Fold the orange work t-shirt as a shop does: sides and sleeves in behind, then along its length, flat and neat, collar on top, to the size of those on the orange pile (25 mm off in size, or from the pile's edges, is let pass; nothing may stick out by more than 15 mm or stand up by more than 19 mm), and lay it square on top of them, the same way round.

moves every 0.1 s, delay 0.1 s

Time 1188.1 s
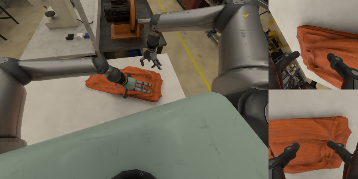C564 R528641375498600498598502478061t500460645i523601631m500539647r477603629e584539336 L504641320555584505419551529061t500540645i523401632m500461646r477399631e396559294

R482494514506500501500 L470494494497500502500e480488488
R482495513505500501500 L470495494497500501500
R482495513505500501500 L471495494497500501500
R482496513505500501500 L472497494497500502500
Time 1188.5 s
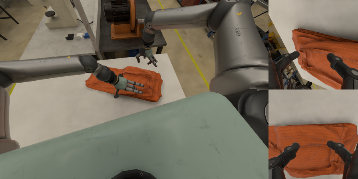C564 R520639382496600506598505478061t500460645i523601631m500539647r477603629e579539338 L491639318553585502418551526061t500540645i523401632m500461646r477399631e387555288

R483496512505500501500 L473497495497500502500
R484497511505500501500 L475498496497500501500
R485497510504500501500 L477498496497500501500
R486498510504500501500 L478499497498500502500
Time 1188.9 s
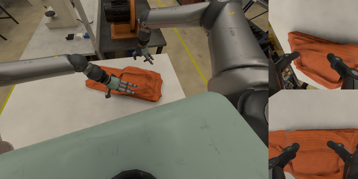C564 R513638388495599512597508479061t500460645i523601631m500539647r477603629e573539339 L480638316552586498417550524061t500540645i523401632m500461646r477399631e381553282

R487498508 L481499498498500501500e493493494
R493499504502500500500 L489499498
L497499499
R501499499
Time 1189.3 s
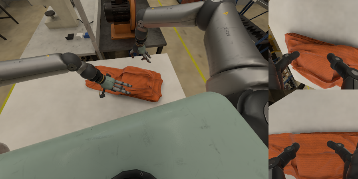C564 R510638390495599515597508479061t500460645i523601631m500539647r477603629e570539339 L475638316551586497417550523061t500540645i523401632m500461646r477399631e379550280

hold
hold
hold
R499500496499500500500t500496500m500504500 L503500501501500502500t500504500m500496500
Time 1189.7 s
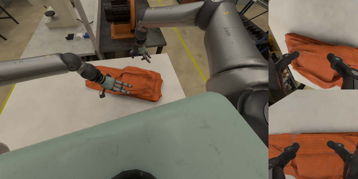C564 R510638390495599515597509479061t500460645i523601631m500539647r477603629e570539339 L475638316551586497417550523061t500540645i523401632m500461646r477399631e379550280

R498502493498500500500t500493500m500507500 L506501502502499503500t500507500m500493500
R498503492497500500500t500490500m500510500 L508502503502499504500t500510500m500490500
R498504492496500500500t500488500m500511500 L508502504503498504500t500512500m500489500
R497505492496500500500t500488500m500512500 L509503505503498505500t500512500m500488500
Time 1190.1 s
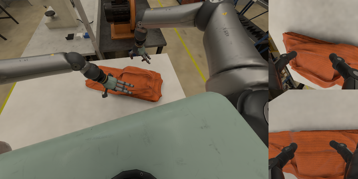C564 R509639388495599512597508479075t500453645i523601631m500546647r477603629e570540340 L477639317547588499414546523076t500547645i523401632m500454647r477399631e382550283

R497505491496500499500t500487500m500512500 L509504504503498505500t500513500m500488500
R497506490495500499500t500486500m500511500 L509504505503499505500t500512500m500488500
R497506490495500499500 L509505505504499505500m500492500
R497507490495500500500 L510506505504498505500
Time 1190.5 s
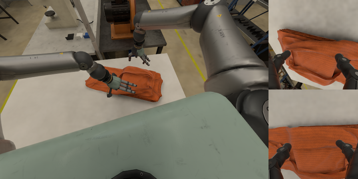C564 R507642384496600504598505478107t500437645i523601631m500561647r477603629e566542340 L481641321539592505410537523106t500562646i523401632m500438647r477399631e389550289

R497508490495500500500t500498500 L510507505503498506500t500503499
R497508490495500499500 L509508505503498506500
R497508491495500499500 L510508506504498506500
R497509491495500499500 L510509505504498506500
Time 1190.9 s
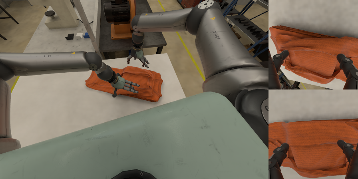C564 R506646381496600497598503478109t500435645i523601631m500562647r477603629e563544341 L485644323532594510407529522109t500564645i523401632m500437647r477399631e395550293

R497510490495500500500 L509509505504498506500
R497510491495500500500 L508509505504498506500
R497509491495500499500 L509509504504498506500
R497510491495500499500 L508509505504497505500
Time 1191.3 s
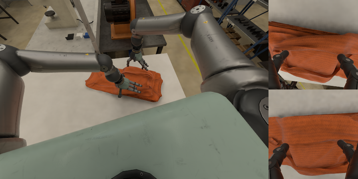C564 R505650377497599490598501478110t500435645i523601631m500562647r477603629e560547341 L488649326523596516404519521110t500565645i523401632m500437647r477399630e404551299

R497511490496500500500 L508510505504497505500
R497511491496500500500 L508511505504498505500
R497511492496500500500 L508511505504498505500e524503508
R498511494497499500500 L506511505503498505500
